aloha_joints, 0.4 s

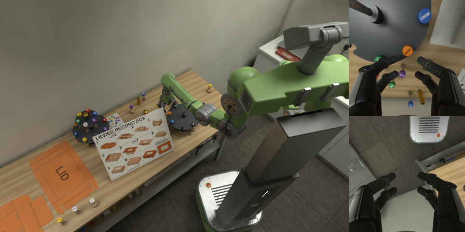R joints 13 -39 70 86 109 161 6, 373 -265 190, 0 0 -100, 0 100 0, 46, tips 18 -31 146, 18 31 147, -18 31 147, -18 -31 147. L joints 28 -7 61 47 137 123 44, 478 412 126, 3 2 -100, -42 91 0, 41, tips 18 29 147, 18 -28 147, -18 -27 146, -18 27 146. Torso joints 805. Base. Camera -495 647 1324, 59 -18 -79, -24 -97 4
[0.494, -0.123, 1.067, 0.819, 2.397, 2.146, 0.767, 0.33, 0.018, 0.029, 0.147, 0.018, -0.028, 0.147, -0.018, -0.027, 0.146, -0.018, 0.027, 0.146, 0.229, -0.679, 1.216, 1.508, 1.901, 2.803, 0.101, 0.36, 0.018, -0.031, 0.146, 0.018, 0.031, 0.147, -0.018, 0.031, 0.147, -0.018, -0.031, 0.147, 0.805, 0.000, 0.000, 0.000]

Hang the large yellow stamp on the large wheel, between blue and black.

[0.336, -0.139, 1.072, 0.904, 2.449, 2.012, 1.013, 0.33, 0.018, 0.029, 0.147, 0.018, -0.029, 0.147, -0.018, -0.029, 0.146, -0.018, 0.028, 0.146, 0.230, -0.683, 1.223, 1.507, 1.899, 2.806, 0.097, 0.37, 0.018, -0.031, 0.146, 0.018, 0.031, 0.147, -0.018, 0.031, 0.147, -0.018, -0.031, 0.147, 0.804, 0.000, 0.000, 0.000]
